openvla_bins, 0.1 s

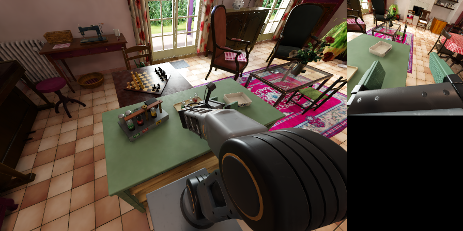R 220 -52 550, 86 -31 41, 49 29 -82, 94. Base. Camera 652, 0 -69 -72

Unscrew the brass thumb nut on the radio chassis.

123 127 129 141 120 137 146 128 128 128
